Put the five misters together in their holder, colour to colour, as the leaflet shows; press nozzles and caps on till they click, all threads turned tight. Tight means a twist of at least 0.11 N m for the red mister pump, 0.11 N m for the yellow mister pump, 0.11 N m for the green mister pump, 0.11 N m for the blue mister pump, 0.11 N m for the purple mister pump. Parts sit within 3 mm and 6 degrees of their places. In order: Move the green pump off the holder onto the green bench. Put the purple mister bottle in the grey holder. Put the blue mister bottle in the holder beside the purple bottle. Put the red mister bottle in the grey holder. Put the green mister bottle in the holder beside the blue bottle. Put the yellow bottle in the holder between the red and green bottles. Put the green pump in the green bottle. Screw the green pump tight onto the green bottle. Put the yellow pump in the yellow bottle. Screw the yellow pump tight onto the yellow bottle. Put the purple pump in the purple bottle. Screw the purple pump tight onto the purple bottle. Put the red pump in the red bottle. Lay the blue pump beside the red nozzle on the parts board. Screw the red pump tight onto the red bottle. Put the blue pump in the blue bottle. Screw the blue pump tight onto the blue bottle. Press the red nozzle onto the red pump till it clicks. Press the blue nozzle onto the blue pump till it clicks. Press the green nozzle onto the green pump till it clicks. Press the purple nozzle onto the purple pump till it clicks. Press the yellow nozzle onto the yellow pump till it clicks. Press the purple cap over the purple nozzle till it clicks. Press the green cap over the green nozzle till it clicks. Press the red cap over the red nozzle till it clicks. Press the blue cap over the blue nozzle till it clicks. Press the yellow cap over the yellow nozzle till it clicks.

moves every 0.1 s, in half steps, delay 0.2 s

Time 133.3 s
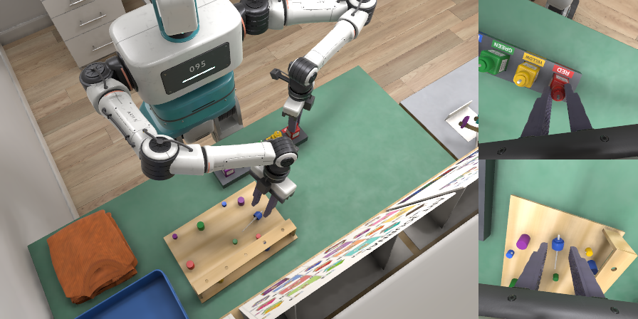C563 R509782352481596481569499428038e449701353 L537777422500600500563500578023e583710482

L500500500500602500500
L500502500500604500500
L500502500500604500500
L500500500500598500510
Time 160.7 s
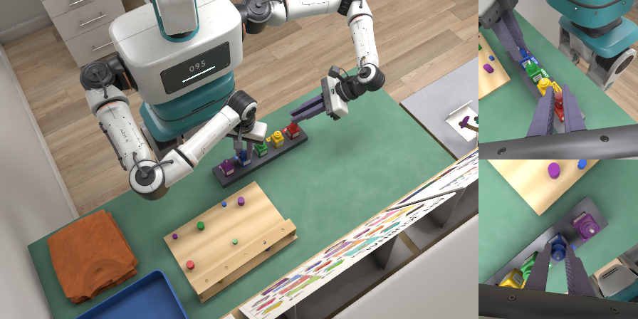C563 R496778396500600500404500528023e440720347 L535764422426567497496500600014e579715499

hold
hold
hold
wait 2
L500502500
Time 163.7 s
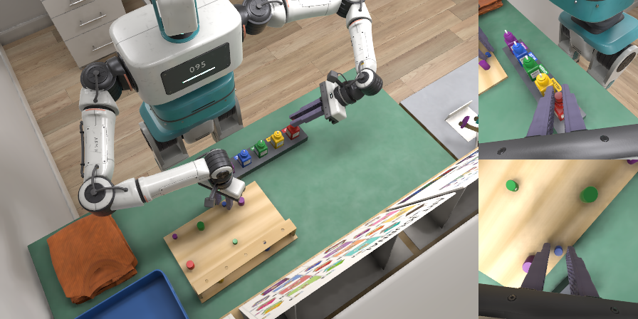C563 R480793361499600499410499544028e409724338 L535769422426567497496500600014e579717499

hold
hold
hold
R500496500 L500498500
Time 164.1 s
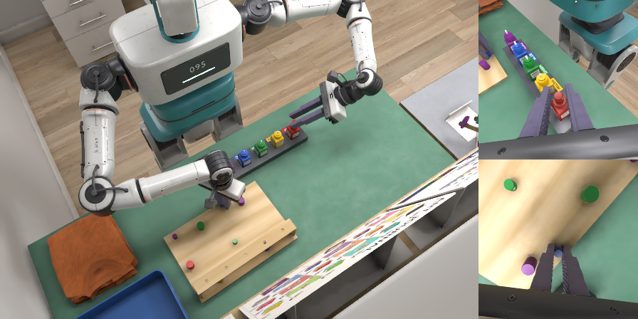C563 R480794361499600499410500544013e409724338 L535769422426567497496500600026e579717499

R500486500 L500492500
R501472502500498500500 L500482498
R505442514500492500500 L496468491500496498500
R514416530500484500500 L489460479501492496503
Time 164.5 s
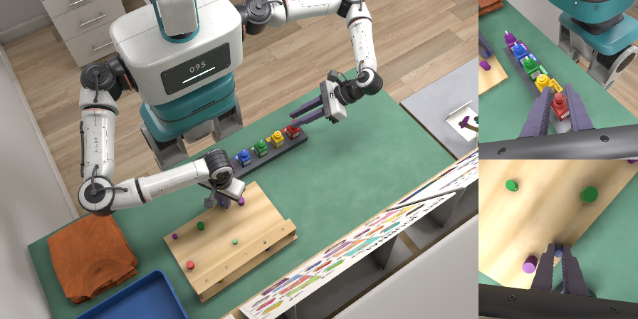C563 R480792361499600499410500544013e409723338 L535768422426567497496500600026e579717499

R525408553500474500500 L472478442501484496500e508500467
R534412574500468502500 L456508406501476494500e513508444
R541426590501466502500 L449526392501472494500e511518427
R542440600502466500500 L448532389501470496500
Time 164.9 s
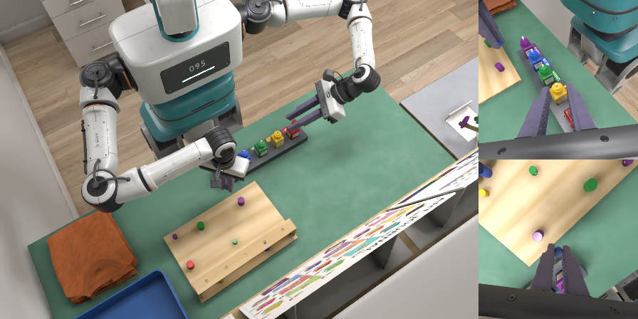C563 R486771372500600499403500526013e419713339 L529763409429570489484499599029e581716492

R544464601502466499500 L446534387499468496500
R542492594502468499500 L446534387499468496500
R528514558502480500500 L449532385498468500500
R511526521500490498500 L449530383496466499500
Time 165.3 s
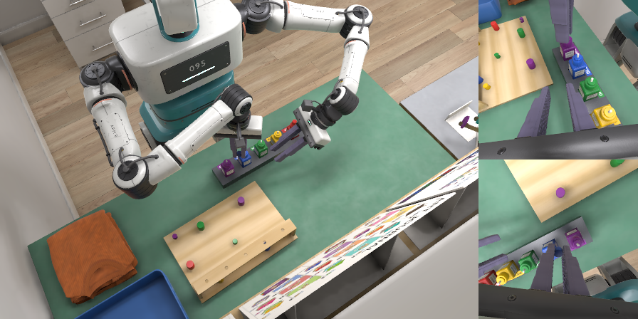C563 R495763394499600499400499500013e439708346 L517770385435572475463499593029e582722474

R501518502 L447530383496466499500e483514414
L447528385496466501500
L449528385495468503500
L450526388495470505500
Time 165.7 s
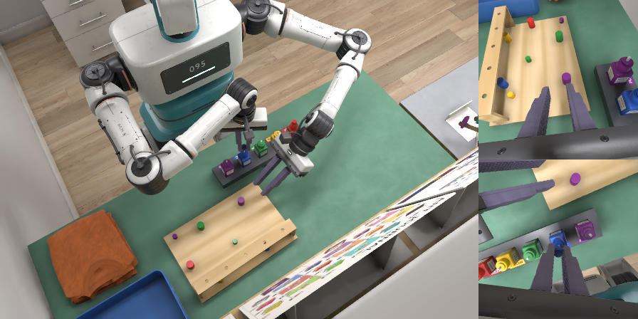C563 R496766396500600499400500496013e441710347 L506776362442572461444500583029e579726459

R500502500 L453530403495474505500
L459530421495478505500
L473522448495486503500
L488516474496492499500
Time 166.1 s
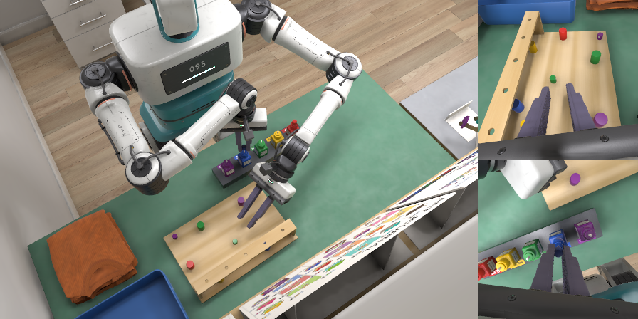C563 R496767396500600499400500496013e441710347 L494783338449568447427499568029e568732437

L498510491498496500500
hold
hold
hold
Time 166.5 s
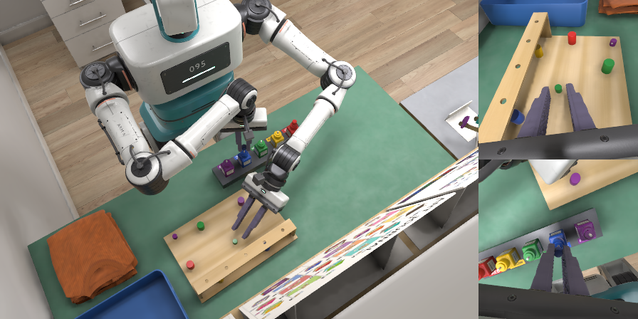C563 R496767396500600499400500496013e441710347 L493785335451567444425500566029e566733435

R500510500 L495506495
R500518500502500500500 L490514489
R500516500 L484524482
R500512498 L481528477
R498510500 L482524481
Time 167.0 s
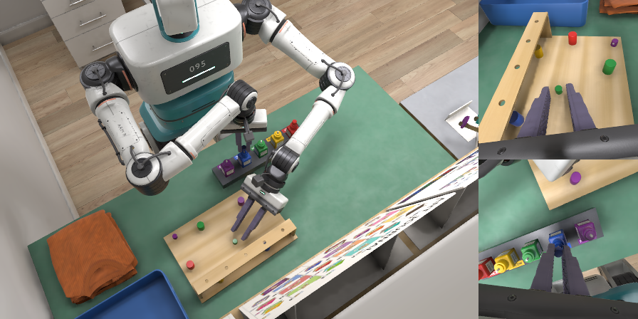C563 R496769396500600500400500496013e440711347 L491787333451567444425500566029e564735433

R498512500 L489516487
R500518500 L496508493
R500524500
hold
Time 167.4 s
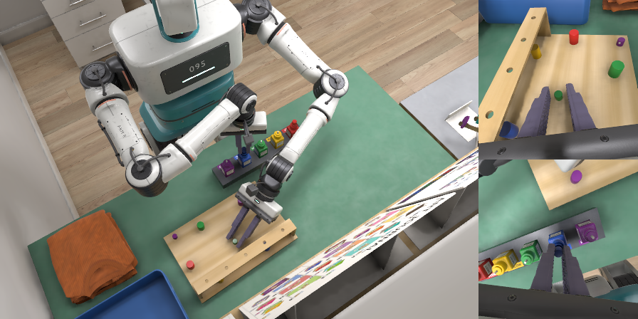C563 R496771396500600500400500496013e440712347 L488791329451567444425500566029e561737430

hold
R500496500
R500480500 L500500498500498500471
R500480500
